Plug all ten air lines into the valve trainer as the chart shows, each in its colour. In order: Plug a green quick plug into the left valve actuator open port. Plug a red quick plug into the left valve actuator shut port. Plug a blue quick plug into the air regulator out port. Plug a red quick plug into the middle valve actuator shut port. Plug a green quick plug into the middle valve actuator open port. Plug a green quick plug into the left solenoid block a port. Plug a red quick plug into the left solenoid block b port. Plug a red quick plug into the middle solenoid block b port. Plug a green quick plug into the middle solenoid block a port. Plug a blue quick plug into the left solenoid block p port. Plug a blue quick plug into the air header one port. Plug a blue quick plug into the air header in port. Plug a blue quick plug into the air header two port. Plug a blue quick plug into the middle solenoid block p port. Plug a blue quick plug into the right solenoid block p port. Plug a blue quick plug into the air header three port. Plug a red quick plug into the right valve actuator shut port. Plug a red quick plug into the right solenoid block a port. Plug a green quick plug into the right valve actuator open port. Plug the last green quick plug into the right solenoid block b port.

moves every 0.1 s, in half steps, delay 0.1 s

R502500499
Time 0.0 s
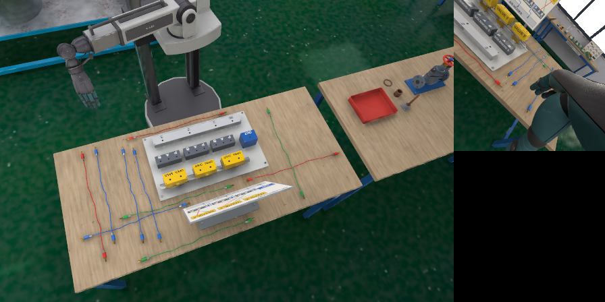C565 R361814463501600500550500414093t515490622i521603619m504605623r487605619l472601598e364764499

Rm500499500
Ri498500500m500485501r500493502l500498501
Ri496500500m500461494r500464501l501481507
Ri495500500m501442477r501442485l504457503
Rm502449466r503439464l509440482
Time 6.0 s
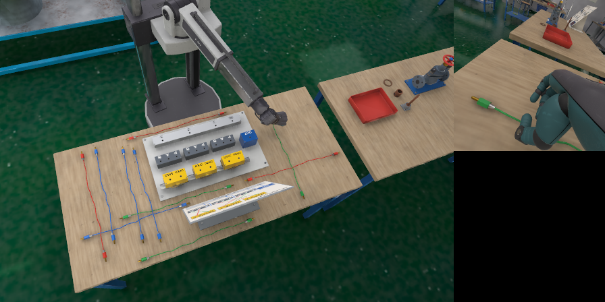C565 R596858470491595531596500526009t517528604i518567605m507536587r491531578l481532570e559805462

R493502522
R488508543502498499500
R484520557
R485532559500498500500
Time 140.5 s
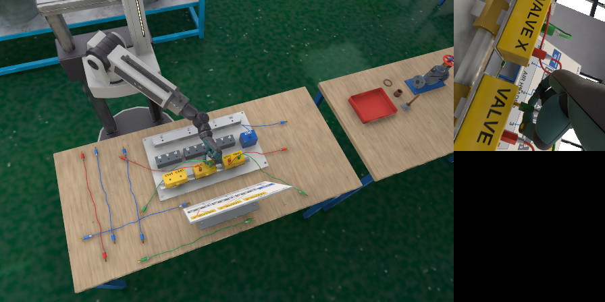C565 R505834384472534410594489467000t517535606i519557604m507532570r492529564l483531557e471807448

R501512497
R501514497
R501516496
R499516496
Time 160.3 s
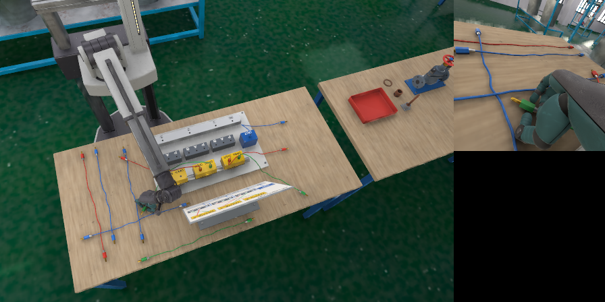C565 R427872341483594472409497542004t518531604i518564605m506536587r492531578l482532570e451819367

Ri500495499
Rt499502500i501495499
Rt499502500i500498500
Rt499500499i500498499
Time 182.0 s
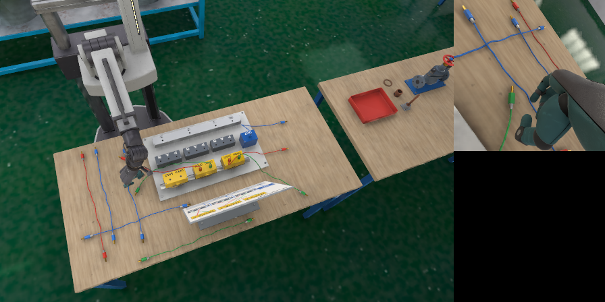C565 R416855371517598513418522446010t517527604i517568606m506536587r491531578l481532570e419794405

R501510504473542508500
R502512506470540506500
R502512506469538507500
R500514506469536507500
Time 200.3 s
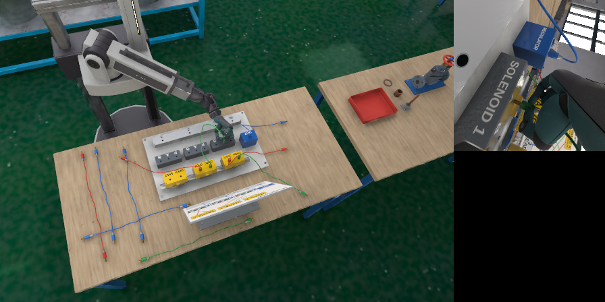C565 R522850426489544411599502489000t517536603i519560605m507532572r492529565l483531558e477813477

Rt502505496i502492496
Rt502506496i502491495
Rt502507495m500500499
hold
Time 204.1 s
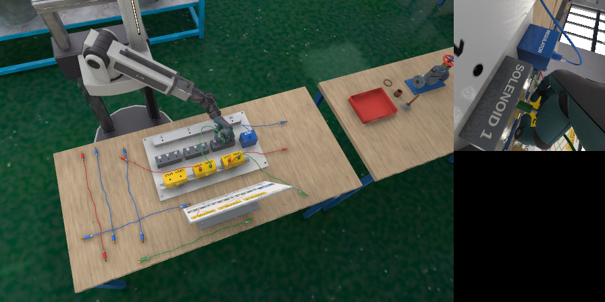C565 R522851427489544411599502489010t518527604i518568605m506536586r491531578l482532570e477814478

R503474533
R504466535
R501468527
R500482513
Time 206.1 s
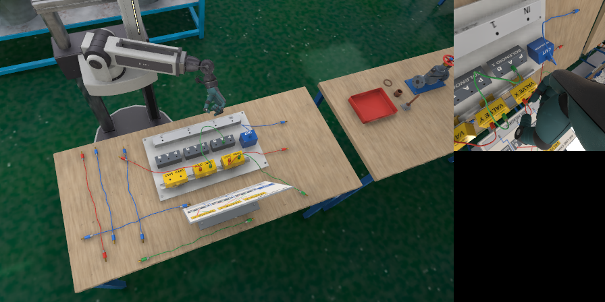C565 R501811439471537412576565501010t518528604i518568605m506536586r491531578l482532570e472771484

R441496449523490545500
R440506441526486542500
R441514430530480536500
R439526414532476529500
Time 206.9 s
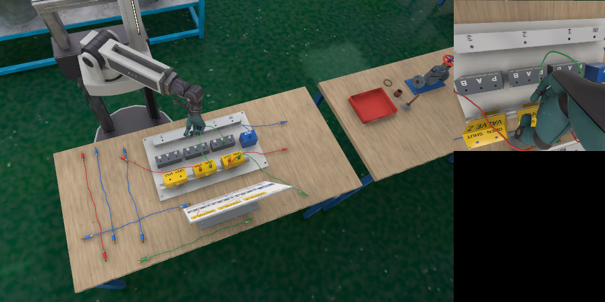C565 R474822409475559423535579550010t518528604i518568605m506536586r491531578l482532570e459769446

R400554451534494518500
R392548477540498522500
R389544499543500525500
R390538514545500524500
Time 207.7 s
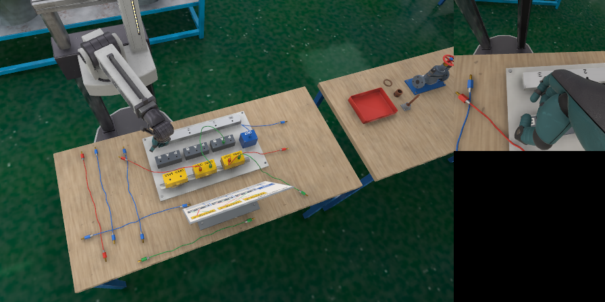C565 R429843411460586469517540590010t518528604i518568605m506536586r491531578l482532570e434785420

R428542513535504498500
R458526507520504497500
hold
R497502499501500502500
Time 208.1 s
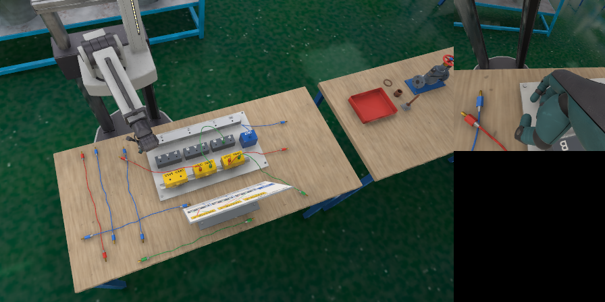C565 R419849414462591484519524595010t518528604i518568605m506536586r491531578l482532570e425791415

R499500498
B501499500
B507494500
B518484500
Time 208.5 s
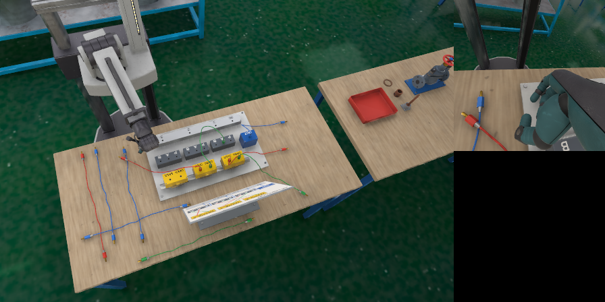C565 R419849413461591484519525595010t518528604i518568605m506536586r491531578l482532570e425791414

B528476500
B530475500
B523481500
B511490500
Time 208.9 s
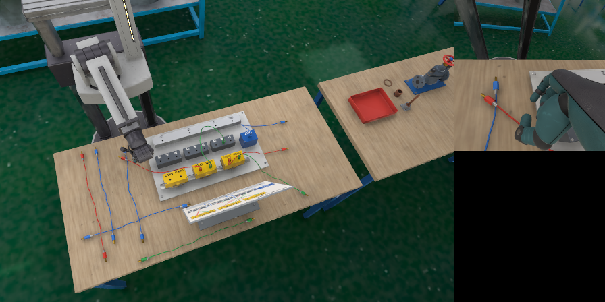C565 R414849398461591485519524595010t518528604i518568605m506536586r491531578l482532570e420791400

hold
hold
hold
hold
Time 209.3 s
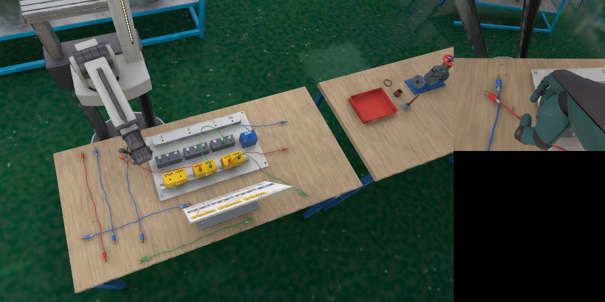C565 R414849398461591484519525595010t518528604i518568605m506536586r491531578l482532570e419791399

R472520506513502495500
R446542515526504491500
R437554519533506490500
R447554517533504490500
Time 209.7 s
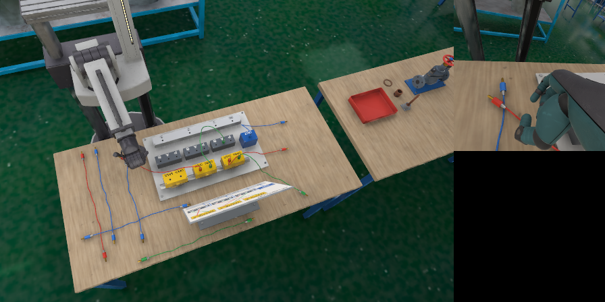C565 R405856401466594499522509597010t518528604i518568605m506536586r491531578l482532570e410799396

R464550511525504493500
R478542504518504496500
R491524499
hold
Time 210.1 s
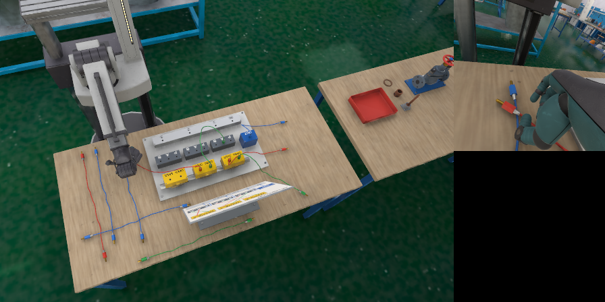C565 R400864404470595513525495597010t518528604i518568605m506536586r491531578l482532570e404809391

R499500498
R499500498
R497502499
R484506502
R470510505
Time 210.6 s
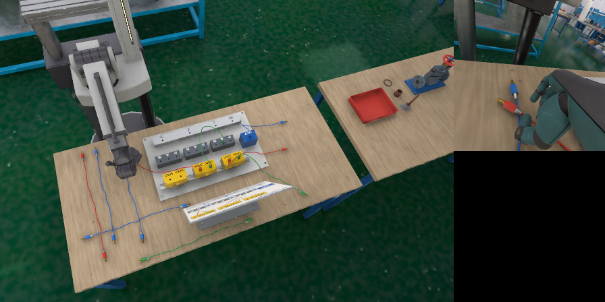C565 R399865404470595512525495597010t518528604i518568605m506536586r491531578l482532570e403810391

R469516507
R476520504
R485520501501498502500
R491520499
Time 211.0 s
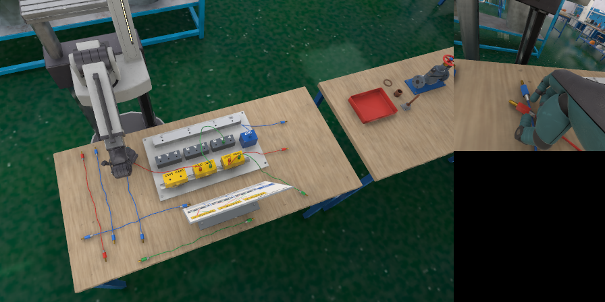C565 R394869405470594512524495597010t518528604i518568605m506536586r491531578l482532570e399813393

R496518499
R497514499
R499508498
hold
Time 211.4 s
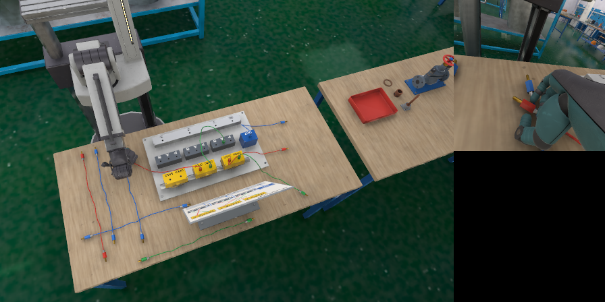C565 R393872406469594513524495597009t518528604i518567605m506536586r491531578l482532570e399815392

Ri500501501
hold
Rt500502500i500499501
Rt500505500i500496500
hold
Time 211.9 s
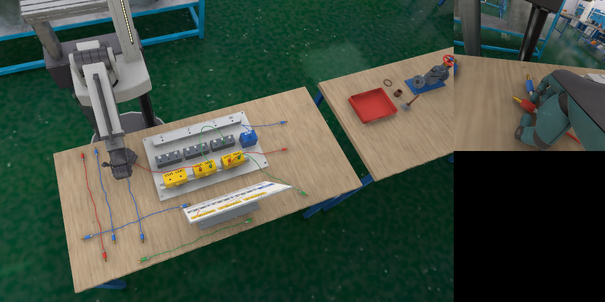C565 R393872406469594513524495597008t518528604i518567605m506536586r491531578l482532570e399815392

Rt500504499i501495499
Ri501495499
Rt500502500
Rt500502500i500496499
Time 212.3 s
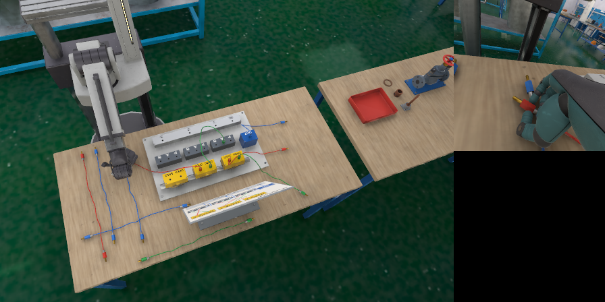C565 R393872406469594512524495597001t518533604i519562604m506536586r491531578l482532570e399815392

Rt500500499i500498499
Rt500504498i501495498m500499497r500499497l501500498
Rt500503498m500498496r500499496l501499496
R499500498m500498496r500499496
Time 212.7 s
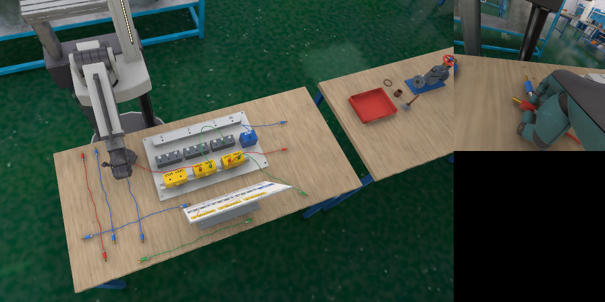C565 R393872406469594512524495597000t518534604i519560604m506535585r492531577l482532569e399815392

R499494498t500504498i500496498m500499496r500499496l501499497
R499486498t500503499r500499496l501500498
R501480497t500504499i500495498m500500497l501500498
R501476497t500505498i501494498m500499497r500500497l501500498
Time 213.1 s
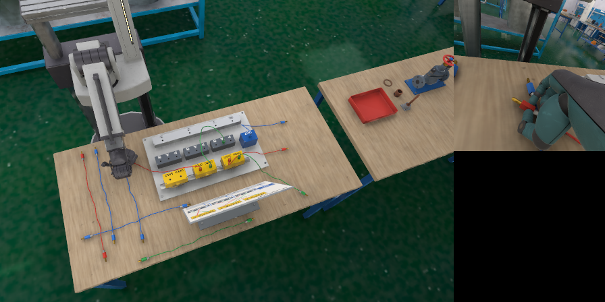C565 R393870406469594512524495597000t518535604i519559604m506534580r492530573l483531565e399813393

R503468497t500506497i501494497m500499496r500500496l501500498
R506464498t500507496i501493497m500499496l501500498
R504476499t501509495i502493496r500499496l501500498
Rt501509494i502492496m500500497r500500496l501500498
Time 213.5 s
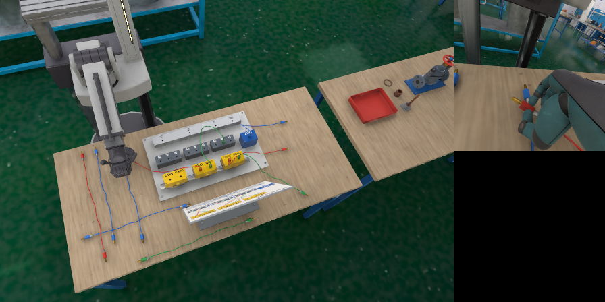C565 R394863405469594512524495597000t518535605i519557604m506533576r492529569l483531562e400808393

R499500498t501508495i501494497m500500496r500500496l501500497
Rt500505496i500496498r500500496
hold
hold
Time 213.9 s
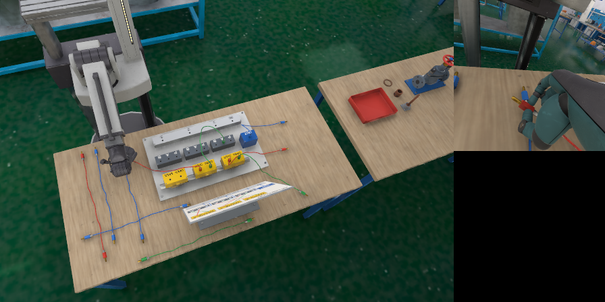C565 R394863405469594512524495597000t518536605i519558604m507533572r492529566l483531558e400808393

R499500496m500500501l500500501
R496506489
R493512481
R494514477
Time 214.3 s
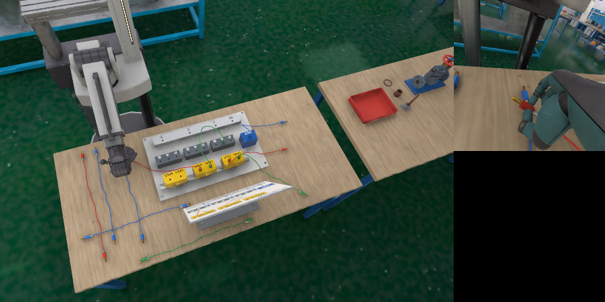C565 R394864404469594512524495597000t518536605i520558604m507533572r492529565l483531558e399809391

R494514477
R493520481
R495524487
R497524492
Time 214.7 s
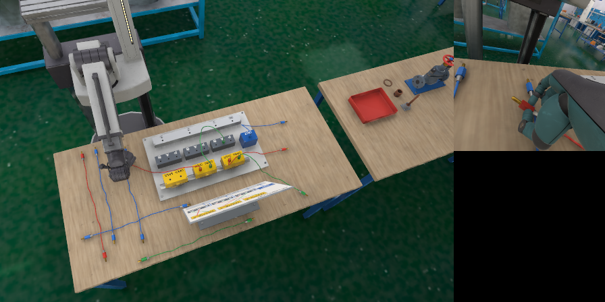C565 R392868400469594513524495597000t518536605i520558604m507533572r492529565l483531558e399813387

R499520496
R499512498
hold
hold
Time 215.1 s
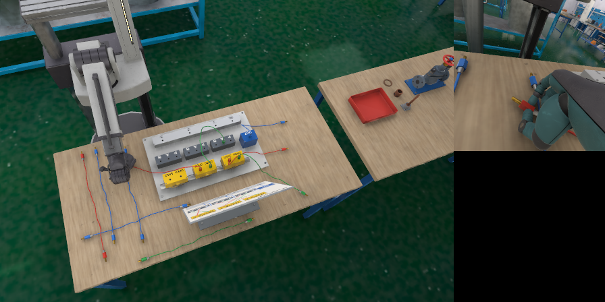C565 R392871400469594512524495597000t518536605i520558604m507533573r492529565l483531558e399815387

hold
Rt500504497i500497499
Rt500501499i500499499r500500499
Rt500499500i500501500r500500501l501500500
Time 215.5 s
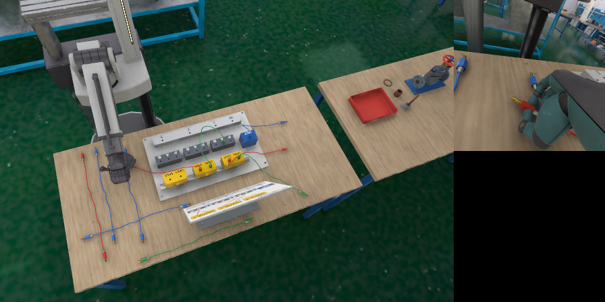C565 R392871400469594512524495597000t518536605i519559604m507533573r492529565l483531558e399815387

Rr499500500l499500500
Rt500499500r500500499l499500500
Rt500498500i500501500r500500499l501500500
Rt500496501i500503500l501500500
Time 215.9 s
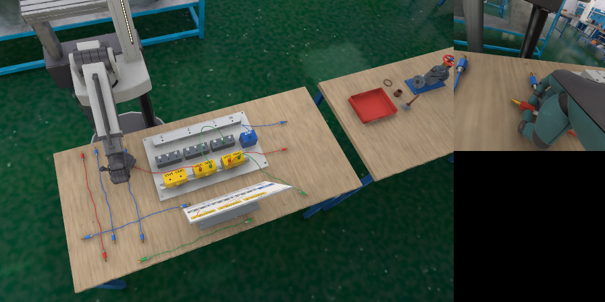C565 R392871400469594512524495597000t518535605i519560604m507533573r492529565l482531558e399815387

Rt500493500i499507501m500501504r500500503l501500502
Rt500494499i499507501m500502508r499501507l500500508
Ri499505501m500502511r499501505l500500505
Ri499502500m500502509r499500503l500500506
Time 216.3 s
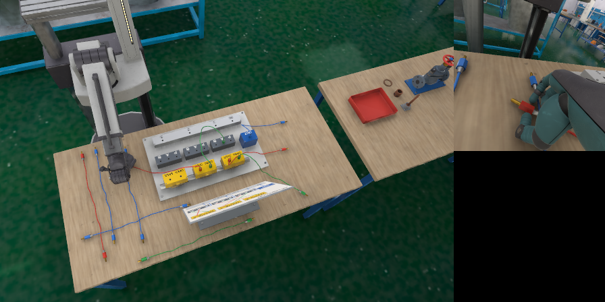C565 R392871400469594512524495597008t518528604i518567605m507534578r492529570l482531563e399815387

Rm500501506r500501503l500500505
R501498497m500501503
R513486495r500501503l501501502
R524472491r499501503l501501502
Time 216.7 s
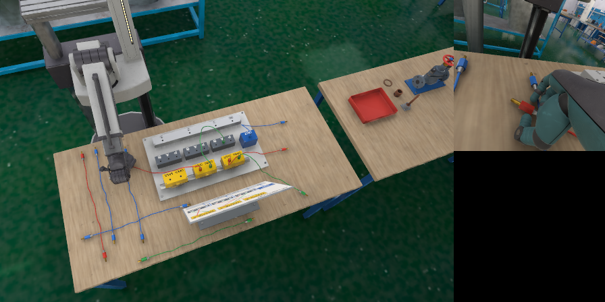C565 R392870400469594512524495597010t518527604i518568605m507536586r492530574l482530567e399814387

R529466492r499501503
R526468491l500501502
R517480494r500500501l500501502
hold
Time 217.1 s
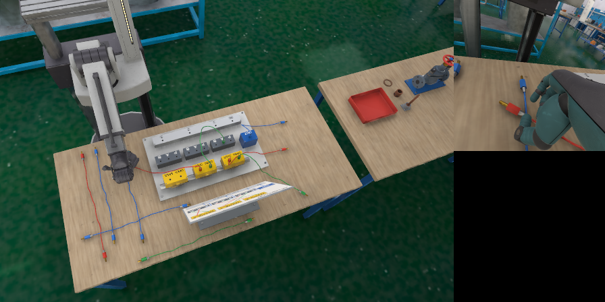C565 R398864398469594512524495597010t518527604i518568605m507536586r491531578l482531569e404809386

hold
Rl500501501
R496502499
R482508502500494500500
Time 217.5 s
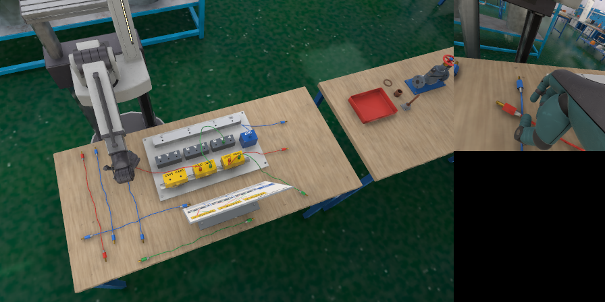C565 R398864398469594512524495597010t518527604i518568605m507536586r491531579l482532570e404809386

R468516505500490500500
R470524505500490500500
R479528501500492500500
R487526500
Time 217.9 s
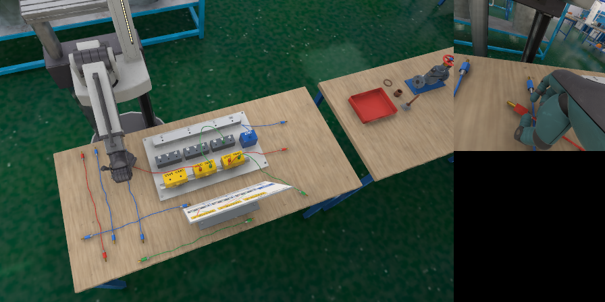C565 R393868399469594510518495598010t518527604i518568605m507536586r491531579l482532570e401813388

R493522498
R497518499
R497516499
hold
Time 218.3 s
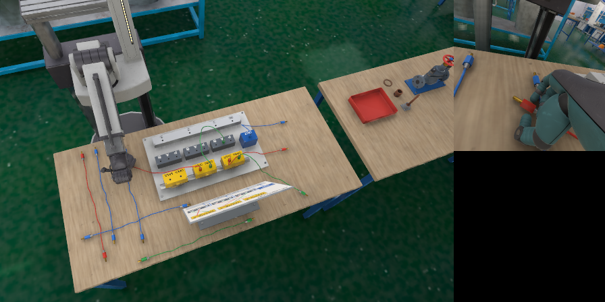C565 R392872399468594510517495598010t518527603i518568605m507536586r491531579l482532570e400816387

Rt499500501
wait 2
Rt499503501i500497500
Rt499504501i500496500
Ri501496500
Rt500504501i501495500
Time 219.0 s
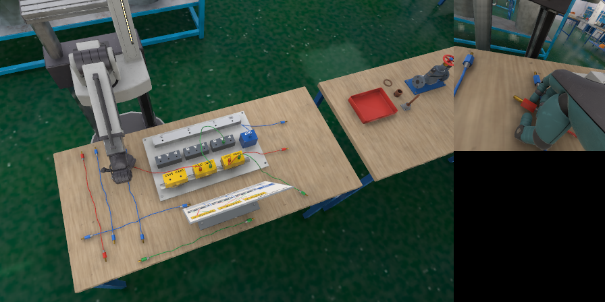C565 R391872399468594510517496598006t518530603i518564605m507536586r491531579l482532570e400816388

Ri501495499
Ri500495499
Rt499502501i500495499
R500504500t499500500i500498499r500500499
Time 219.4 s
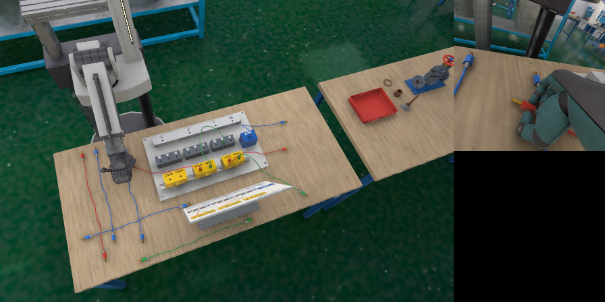C565 R391872399468594510517496598001t518532603i519560605m507536586r491531579l482532570e400816388

Rt500503498i501496497m500499497r500499496l501499498
Rt500507497i502493495m500498496l502499496
R499500498m500498496r500499496
R499492498t499508498i501491496m500498496r500499496l502500496
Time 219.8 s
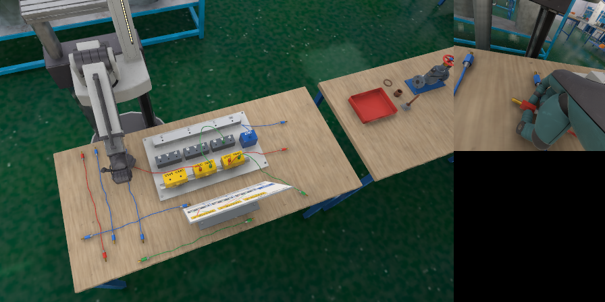C565 R392872399468594510517495598000t519534603i520559604m507534583r491531576l483531567e400816388

R501484497t500506498i501492496m500498496r500499496l501499496
R502478499t500506497m500499496r500499496l501499496
R504472499t500504497i501497499m500499496r500499496l501499496
R506464498t499502497i500498499m500499496r500499496l501500497
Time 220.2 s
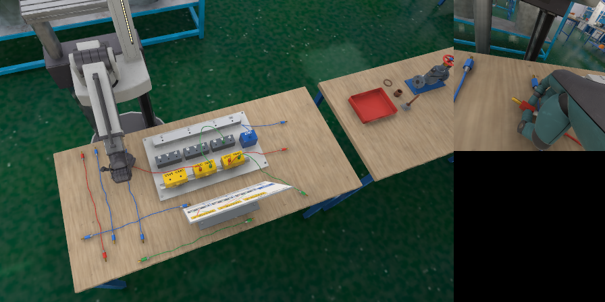C565 R392868399469594510517495598000t519535604i520558603m507533578r492529571l483530562e400812388

R503468497m500499496r500499496
R501484497m500500497r500499496l500501499
Rl500501499
Rm500501498r500500497
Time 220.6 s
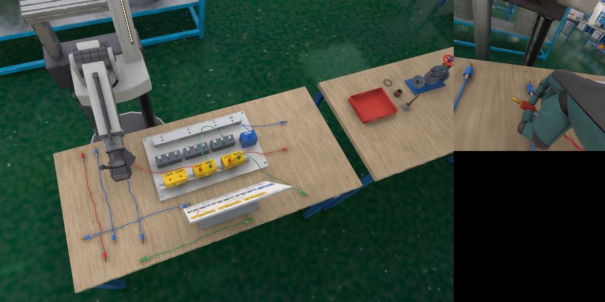C565 R393864399469594510517495598000t518535604i519558604m507532574r492528568l483531558e401809388

hold
R501492497499500498500r500501498
R502476495495500498500
R505456485488500496500
R512442474483498495500
